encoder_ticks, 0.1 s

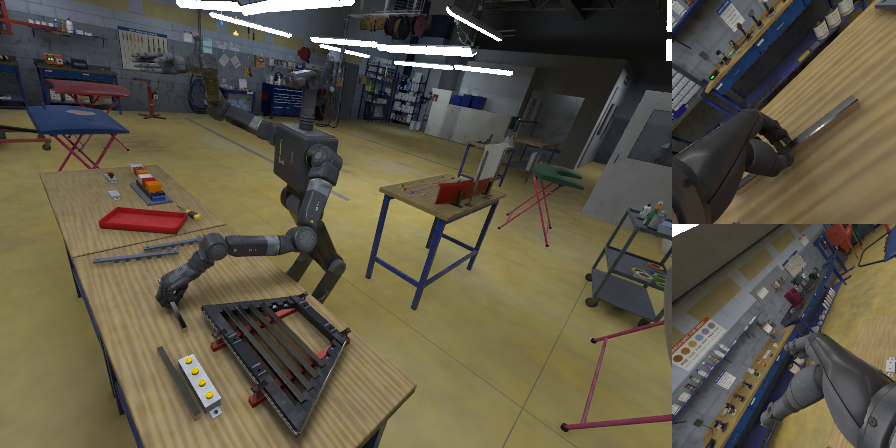R joints 106 48 -59 104 -142 84 -42, 554 -243 1530, 87 47 -11, 47 -88 -1, 96, tips 15 -12 123, 21 106 124, 4 106 125, -13 107 122, -28 104 102. L joints 30 26 -13 72 26 -55 4, 607 339 871, 12 0 -99, -99 0 -12, 11, tips 15 -38 124, 22 -65 126, 3 -63 126, -10 -40 66, -21 -39 60. Torso joints 392. Base. Camera 716 1221 1587, -57 -71 -43, -81 56 15
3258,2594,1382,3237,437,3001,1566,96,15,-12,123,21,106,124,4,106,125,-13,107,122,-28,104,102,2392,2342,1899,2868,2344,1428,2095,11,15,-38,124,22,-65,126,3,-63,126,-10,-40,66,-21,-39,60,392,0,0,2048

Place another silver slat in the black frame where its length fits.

3258,2595,1383,3237,438,3001,1566,96,15,-12,123,21,106,124,4,106,125,-13,107,122,-28,104,102,2397,2356,1908,2911,2353,1386,2105,0,14,-47,122,22,-62,126,3,-58,124,-10,-40,66,-21,-39,60,392,0,0,2048
